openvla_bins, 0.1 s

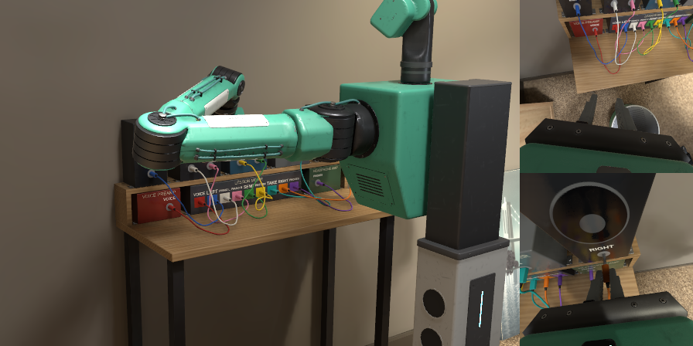R 288 -84 2476, -36 63 68, 83 -12 55, 12. L -109 -63 1825, -13 76 63, 97 -4 24, 34. Base. Camera 632, 1 -97 -22

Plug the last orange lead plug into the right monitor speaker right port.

128 128 128 128 128 128 0 128 128 128 128 128 128 80 128 128 128
